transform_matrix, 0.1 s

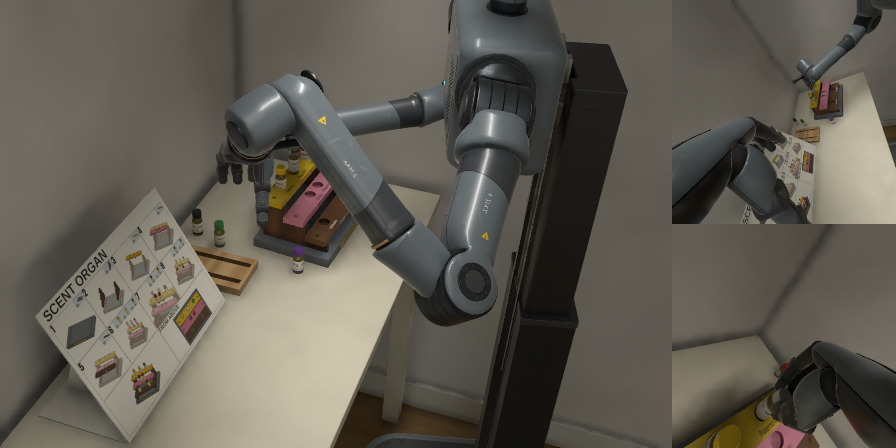R 438 -365 199, 3 -4 -100, 20 -98 5, 13, tips 17 32 123, 25 62 125, 6 61 124, -14 43 56. L 431 303 521, 1 0 -100, -36 93 -1, 96, tips 17 13 122, 29 -106 123, 6 -107 125, -18 -107 121. Base. Camera 256 1427 1308, 3 -80 -59, -100 -7 4
right matrix: 0.980 0.195 0.034 0.438 0.196 -0.980 -0.040 -0.365 0.025 0.046 -0.999 0.199; gripper: 0.013; thumb: 0.017 0.032 0.123; index: 0.025 0.062 0.125; middle: 0.006 0.061 0.124; ring: -0.014 0.043 0.056
left matrix: -0.932 -0.363 0.008 0.431 -0.363 0.932 -0.004 0.303 -0.005 -0.007 -1.000 0.521; gripper: 0.096; thumb: 0.017 0.013 0.122; index: 0.029 -0.106 0.123; middle: 0.006 -0.107 0.125; ring: -0.018 -0.107 0.121
base: 0.000 0.000 0.000

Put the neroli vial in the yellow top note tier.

right matrix: 0.980 0.195 0.036 0.438 0.196 -0.980 -0.039 -0.364 0.027 0.045 -0.999 0.194; gripper: 0.000; thumb: 0.019 0.047 0.119; index: 0.024 0.055 0.122; middle: 0.006 0.054 0.121; ring: -0.013 0.042 0.057
left matrix: -0.932 -0.363 0.007 0.432 -0.363 0.932 -0.004 0.303 -0.005 -0.007 -1.000 0.521
